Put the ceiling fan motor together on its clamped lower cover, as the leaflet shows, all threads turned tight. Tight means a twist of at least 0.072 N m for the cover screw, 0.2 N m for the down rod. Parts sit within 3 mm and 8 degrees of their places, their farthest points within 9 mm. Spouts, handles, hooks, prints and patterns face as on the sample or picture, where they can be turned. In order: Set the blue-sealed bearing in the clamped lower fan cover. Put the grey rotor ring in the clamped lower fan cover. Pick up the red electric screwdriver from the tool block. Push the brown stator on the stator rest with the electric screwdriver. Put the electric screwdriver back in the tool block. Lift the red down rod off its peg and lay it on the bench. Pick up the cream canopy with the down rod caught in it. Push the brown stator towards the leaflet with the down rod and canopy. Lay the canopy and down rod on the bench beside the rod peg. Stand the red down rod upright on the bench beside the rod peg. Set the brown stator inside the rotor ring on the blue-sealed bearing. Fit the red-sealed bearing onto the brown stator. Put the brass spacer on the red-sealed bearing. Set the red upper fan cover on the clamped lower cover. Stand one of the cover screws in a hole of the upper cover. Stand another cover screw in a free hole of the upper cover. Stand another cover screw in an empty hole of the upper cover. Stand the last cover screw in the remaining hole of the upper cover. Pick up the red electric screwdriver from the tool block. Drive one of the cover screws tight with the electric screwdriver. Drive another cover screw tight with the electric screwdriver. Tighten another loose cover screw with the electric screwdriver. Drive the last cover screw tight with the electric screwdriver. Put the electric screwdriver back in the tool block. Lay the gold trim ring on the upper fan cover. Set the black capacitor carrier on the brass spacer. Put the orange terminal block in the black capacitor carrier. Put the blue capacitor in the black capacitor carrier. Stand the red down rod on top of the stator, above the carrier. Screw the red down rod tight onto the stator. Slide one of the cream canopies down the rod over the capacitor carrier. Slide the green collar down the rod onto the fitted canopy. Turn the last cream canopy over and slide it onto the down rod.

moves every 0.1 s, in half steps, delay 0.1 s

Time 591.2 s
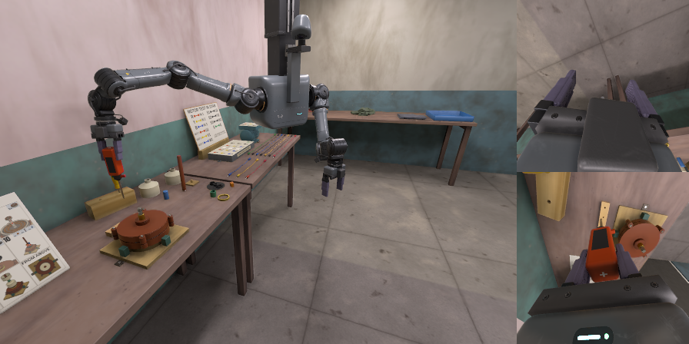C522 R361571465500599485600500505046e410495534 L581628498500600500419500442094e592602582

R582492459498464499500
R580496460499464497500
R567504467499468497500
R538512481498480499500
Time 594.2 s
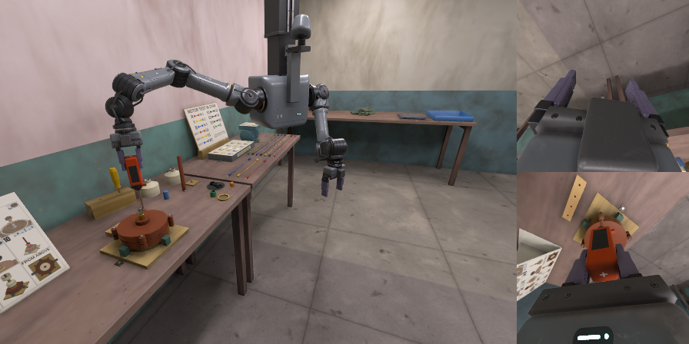C522 R381577456507598483592500539046e409496535 L581628497500600500419500442094e592602582

hold
hold
R502518501
hold
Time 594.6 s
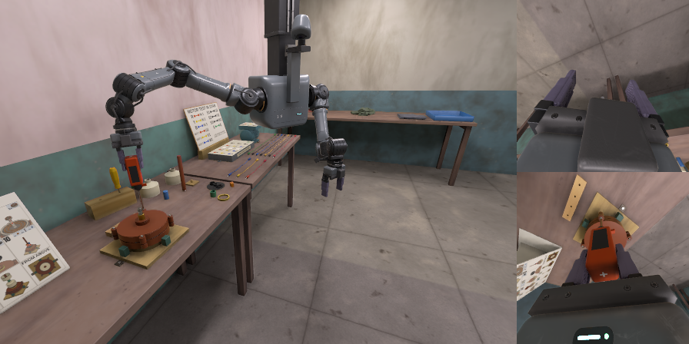C522 R381577456507598483592500539046e409496535 L581628498500600500419500442094e592602582

hold
R504518501
hold
hold
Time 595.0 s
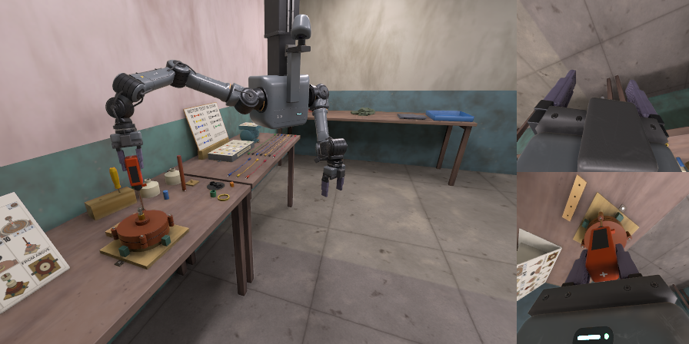C522 R381577456507598483592500539046e409496535 L581628497500600500419500442094e592602582

R501518503
hold
hold
R504518501
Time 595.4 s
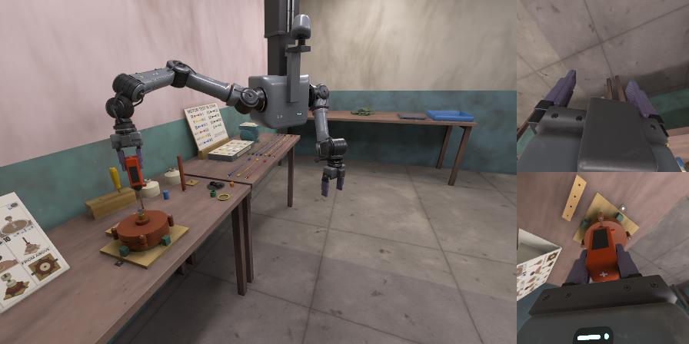C522 R381577456507598483592500539046e409496535 L581628498500600500419500442094e592602582

hold
hold
R502518501
hold
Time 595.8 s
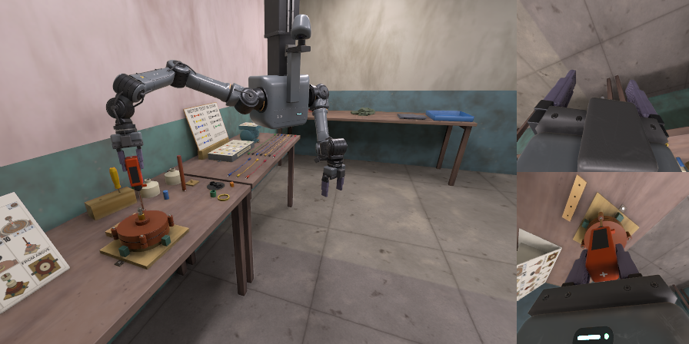C522 R381577456507598483592500539046e409496535 L581628498500600500419500442094e592602582

hold
R503518503
hold
R502518501
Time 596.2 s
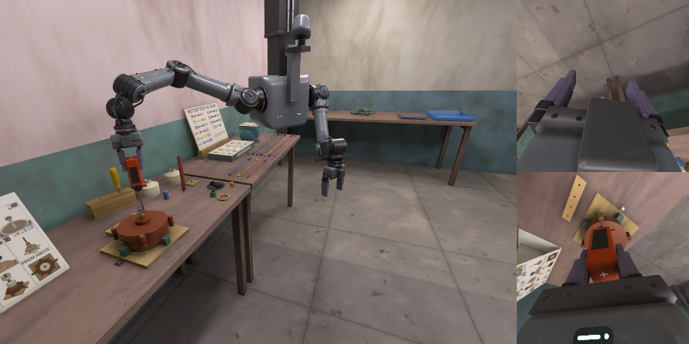C522 R381578456507598483592500539046e409496536 L581628497500600500419500442094e592602582

hold
hold
hold
hold
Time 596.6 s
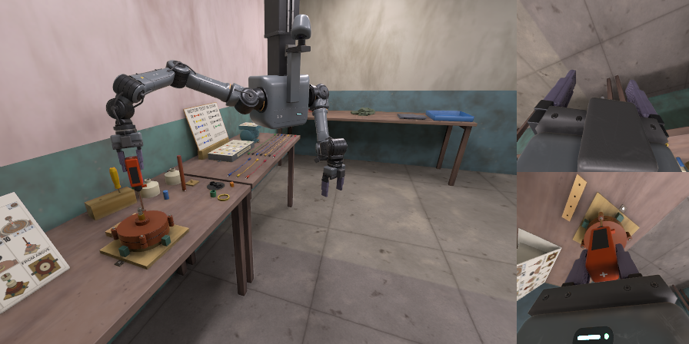C522 R381578456507598483592500540046e409496535 L581628498500600500419500442094e592602582

hold
R501516503
hold
R501516503
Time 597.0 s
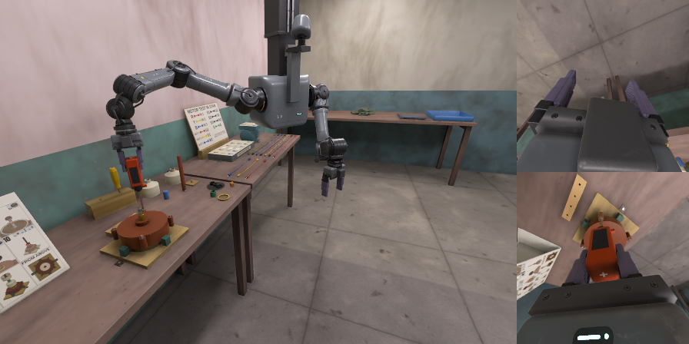C522 R382578456507598483591501541046e409496535 L581628498500600500419500442094e592602582

hold
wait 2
R501518503
hold
R501520503
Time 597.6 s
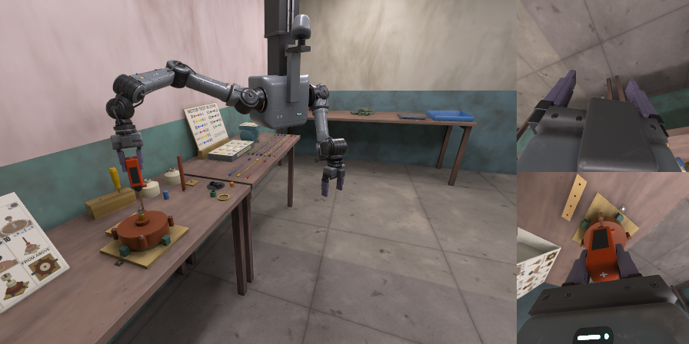C522 R381578456507598483591500540046e409496535 L581628497500600500419500442094e592602582

hold
R503520503
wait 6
R503492503
R506482502
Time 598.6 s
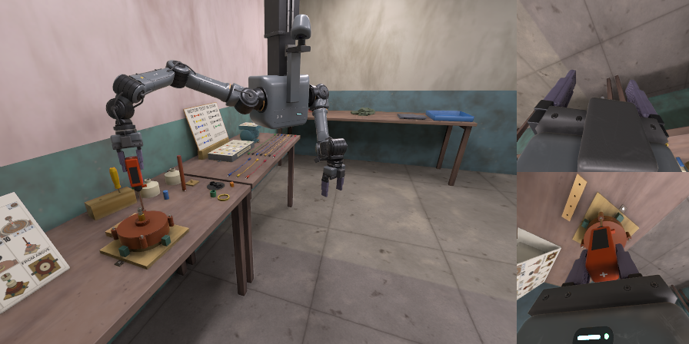C522 R381578456507598483592500540046e409496536 L581628497500600500419500442094e592603582

R519470493502500501500
R535458484503494497500
R560454471502488494500
R578478466501484498500
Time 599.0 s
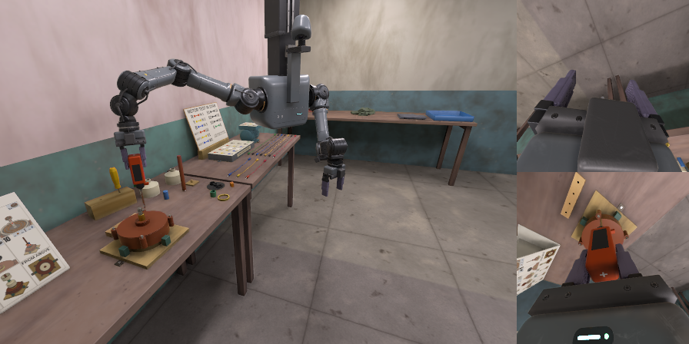C522 R387572453507598484590501543046e411493534 L581628498500600499419500442094e592602582

R586486467501482498500
R584488466501480498500
R576496465500480500500
R564506472500482500500
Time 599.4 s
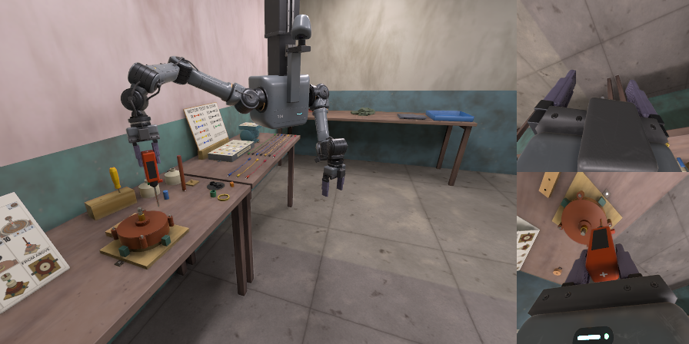C522 R406570446509599486583500555046e414493528 L581628498500600500419500442094e592602582

R538510485500488500500
R512510495
R501506498
R498502499
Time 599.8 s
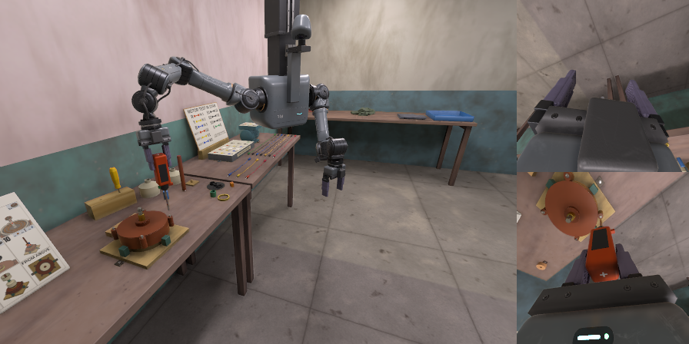C522 R412572443510599487579500561046e414494526 L581628498500600500419500442094e592602582

hold
R500500500
hold
hold
hold
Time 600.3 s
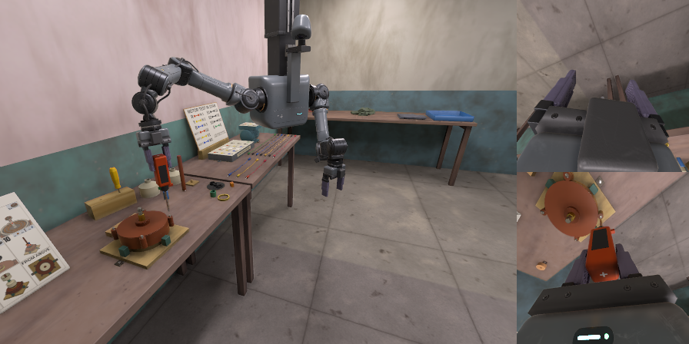C522 R412572443510599486579500561046e414494526 L581628498500600500419500442094e592602582

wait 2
R498506499499500497500
R497512501
R499514502
R500514500
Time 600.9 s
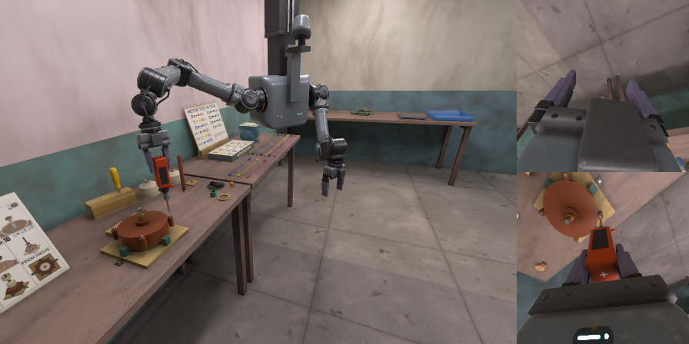C522 R412575443511598486579500561046e413495527 L581628498500600500419500442094e592602582

R498512499
R498508499
hold
hold
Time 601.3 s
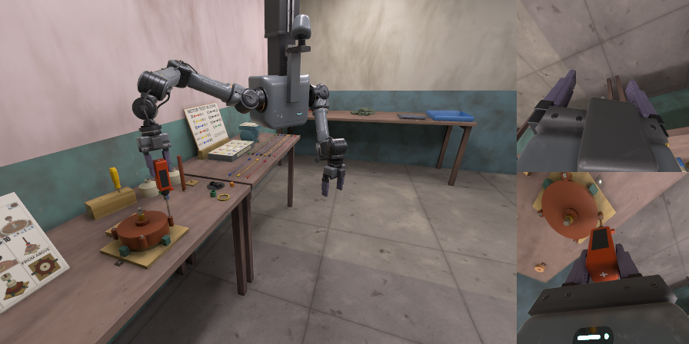C522 R412577443511598486579500561046e413496527 L581628498500600500419500442094e592602582

hold
R500504500
R500508500
R501512503
R501516503
hold
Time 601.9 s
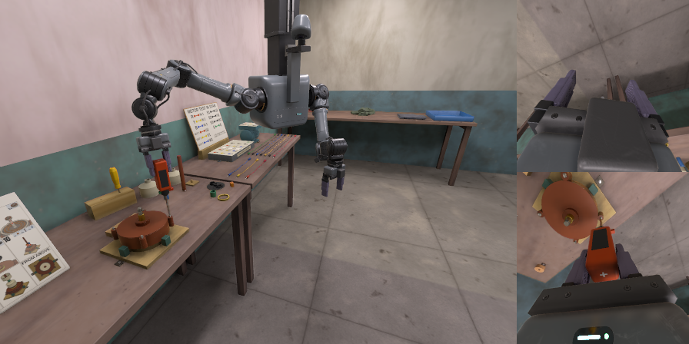C522 R412577443512598486579499561046e412496527 L581628497500600500419500442094e592602582

R503516503
R503518503
hold
hold
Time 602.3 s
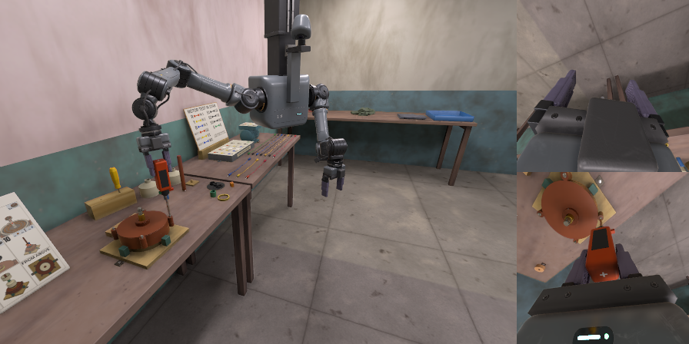C522 R412577443511598486579500561046e412496527 L581628497500600500419500442094e592602582

hold
hold
R503518503
hold
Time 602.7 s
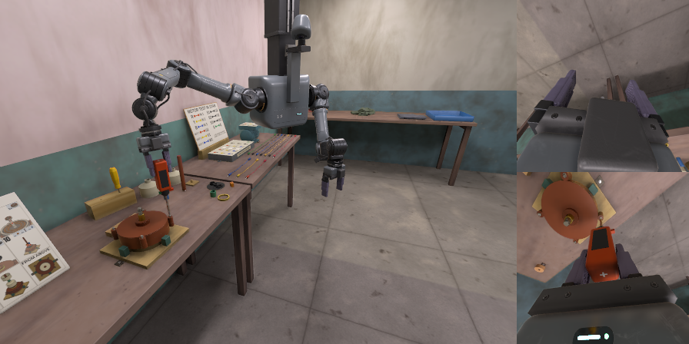C522 R412577443511598486579500561046e412496527 L581628497500600500419500442094e592602582

R501518503
hold
R504520501
hold
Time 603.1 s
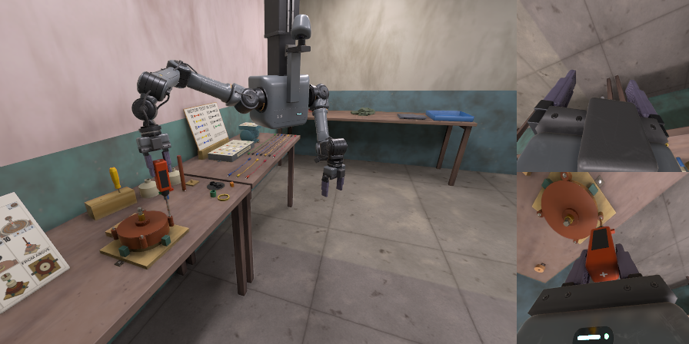C522 R412577443511598486579500561046e412497527 L581628497500600500419500442094e592602582

hold
R503518503
hold
hold
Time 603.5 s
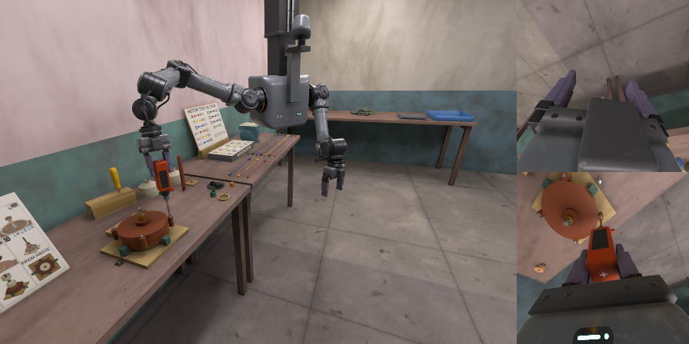C522 R412577443511598486579500561046e412497527 L581628497500600500419500442094e592602582

R501518503
hold
R503518503
hold
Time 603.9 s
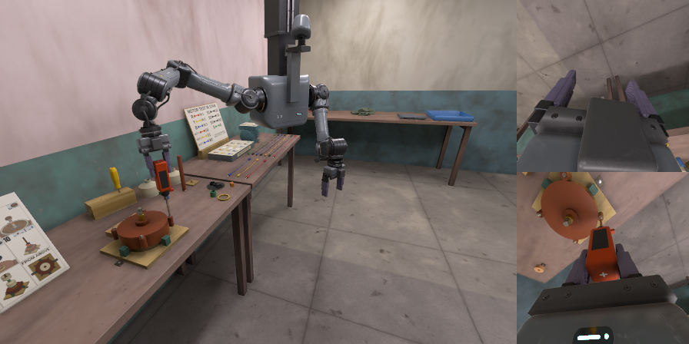C522 R412577443511598486579500561046e412497527 L581628497500600500419500442094e592602582

R503518503
R501520503
hold
hold
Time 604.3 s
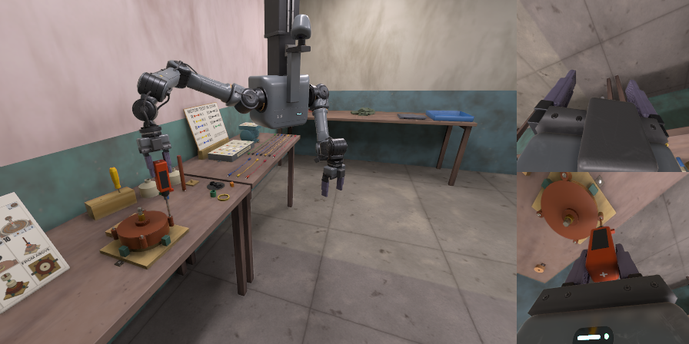C522 R412578443511598486579500561046e412497527 L581628497500600499419500442094e592602582

R503518503
hold
hold
hold
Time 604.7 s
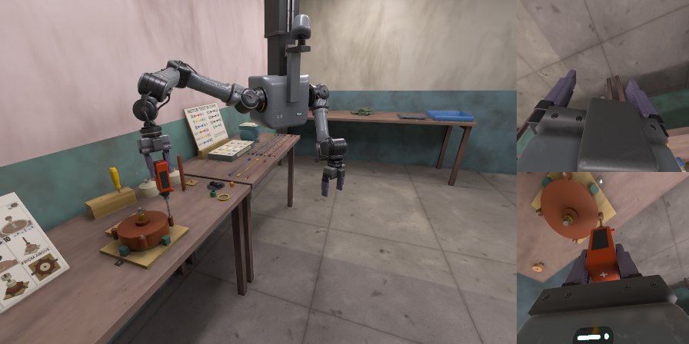C522 R412578443511598486578500562046e412497527 L581628497500600500419500442094e592602582

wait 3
R501520503
hold
hold
R503520503
hold
hold
R503518503
hold
hold
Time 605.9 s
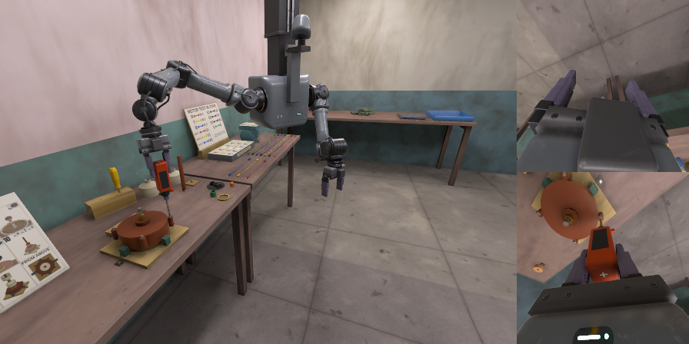C522 R412578443511598486578500562046e412497527 L581628497500600500419500442094e592602582

R501490503
R502478501500504500500
R495458488500512500500
R486440470503522499500e527472475
R475434442501530498500e543466451
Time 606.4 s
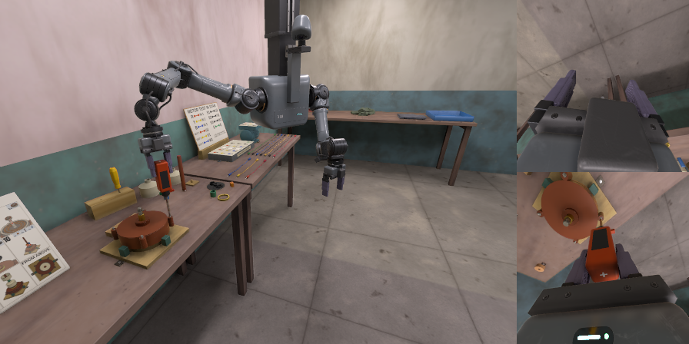C522 R412578443510598486580500559046e414496524 L582629499500600500419500442094e592603582

R463432417498534499500e552474435
R495488494495494503500e488502519 L489498482
hold
hold
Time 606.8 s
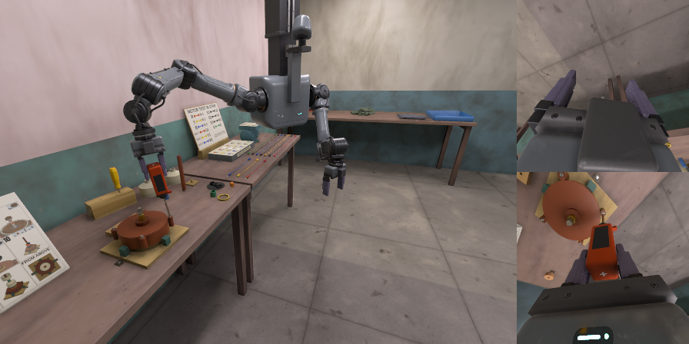C522 R411575438510599486584499554047e415495522 L582628497500600499419500442094e592602582

hold
hold
R499484497
R495468494
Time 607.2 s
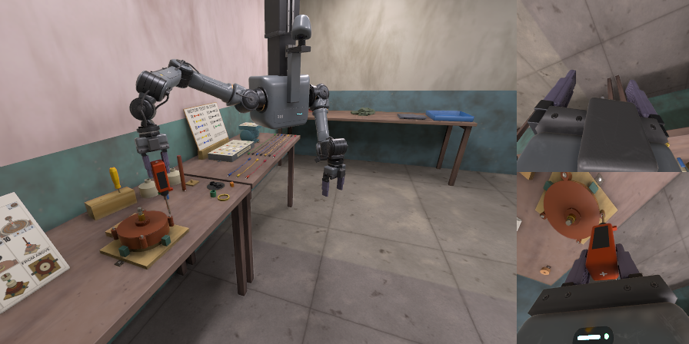C522 R411576440510599487583499556047e415495523 L582628498500600500419500442094e592603582

R487468469498498499500
R477474440494496500500
R472484424492494499500
R469492421492494499500e556504430
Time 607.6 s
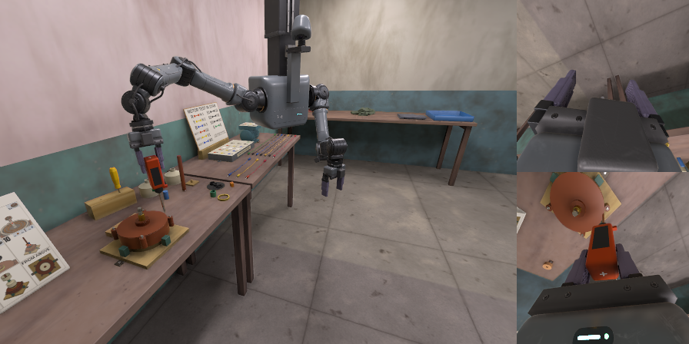C522 R408570431511598485582500558047e423494513 L581628498500600500419500442094e592603582

R469502421493496502500e560514429
R469508419491496501500e553532433
R477514440494496500500e531534455
R489512475496498501500e507518485
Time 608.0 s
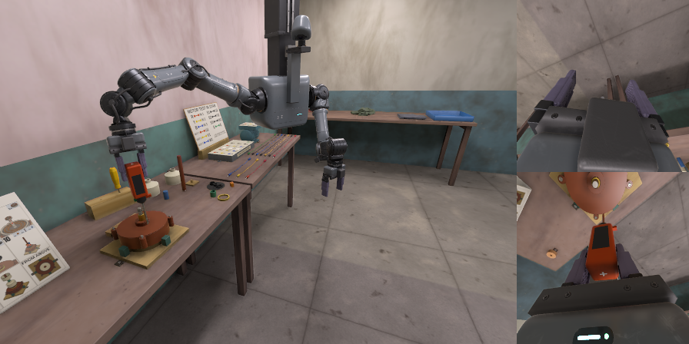C522 R401571414512597480579503561047e434500498 L581628498500600500419500442094e592603582

R495510494
hold
R500502500
hold
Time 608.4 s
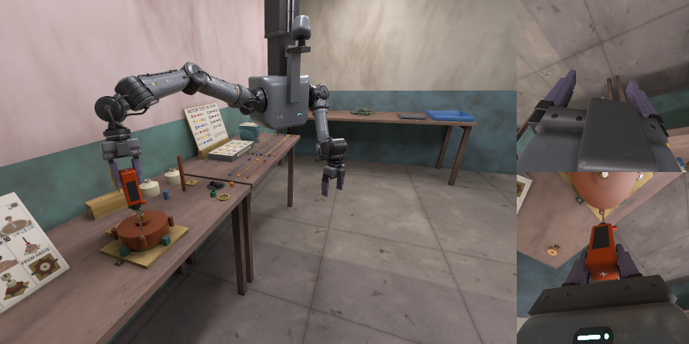C522 R400573412511597479579504561047e433501498 L581628498500600500419500442094e592603582

hold
hold
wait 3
R499502497
R497506497497500501500
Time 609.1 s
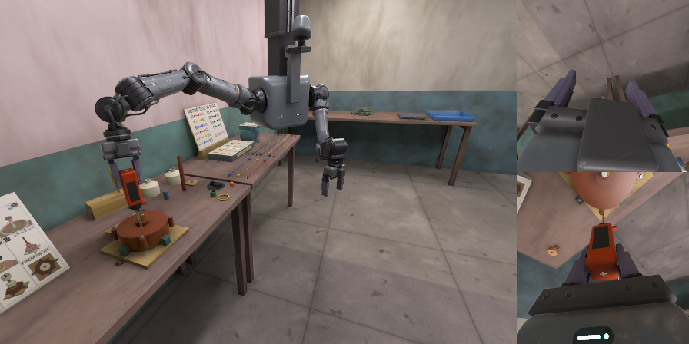C522 R400573412511597479579504561047e433501498 L581628498500600500419500442094e592603582

R497510497
R498510499
R498508499
R498506499
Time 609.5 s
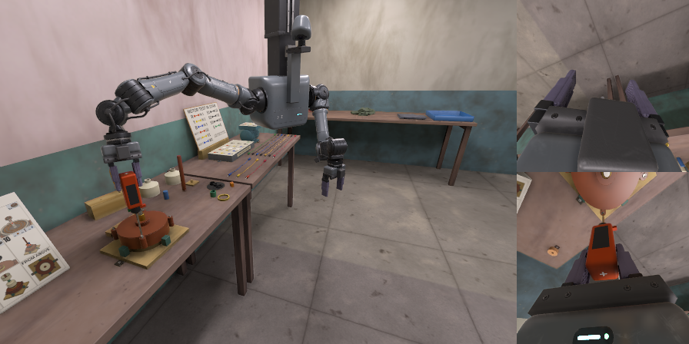C522 R400576412511597478579505561047e432502499 L581628498500600500419500442094e592603582

hold
R500500500
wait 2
R500502500
R500508500
R500512500
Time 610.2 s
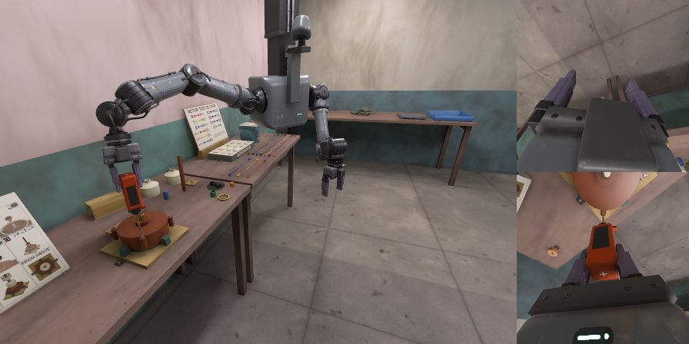C522 R400576412511597478579505561047e432502499 L581628498500600500419500442094e592603582

R502516501
R501518503
hold
R501520504
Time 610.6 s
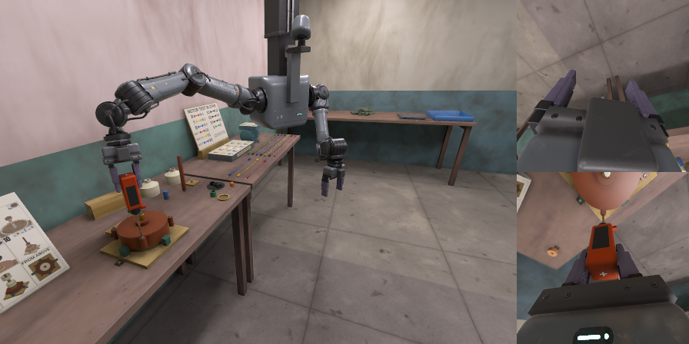C522 R400576412511597478579505561047e432502498 L581628497500600500419500442094e592603582

hold
hold
R501520503
R501522503
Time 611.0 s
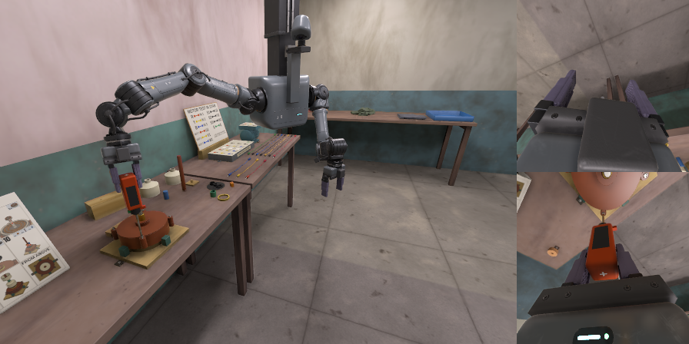C522 R400576412511597478579505561047e432503498 L581628497500600500419500442094e592603582

hold
hold
hold
hold
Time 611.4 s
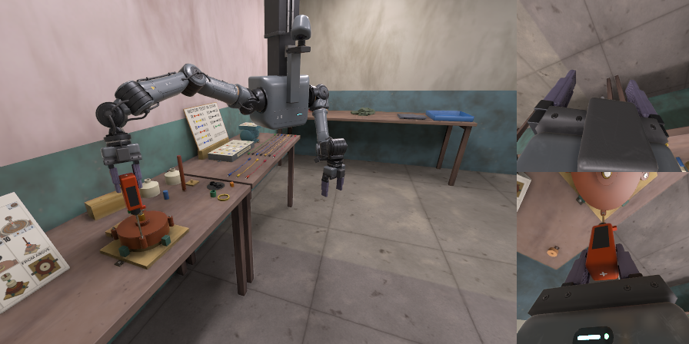C522 R400577412511597478579505561047e432503498 L581628497500600500419500442094e592603582

hold
hold
R501520504
R501522504
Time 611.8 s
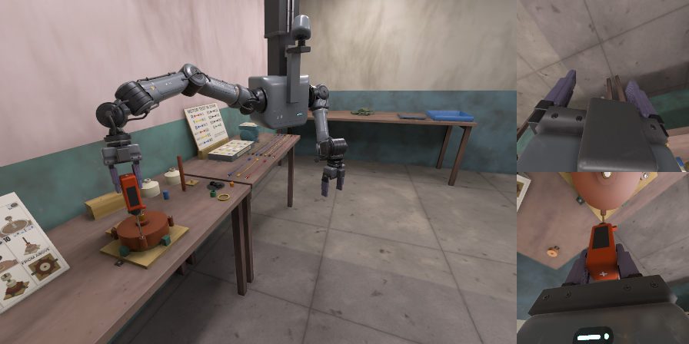C522 R400577412511597478579505561047e432503498 L581628497500600500419500442094e592603582

hold
hold
hold
hold
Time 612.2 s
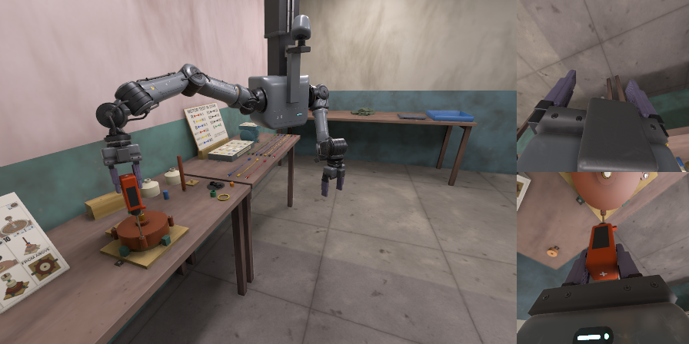C522 R400577412511597478579505561047e432503499 L581628497500600499419500442094e592603582

R501522503
hold
hold
hold
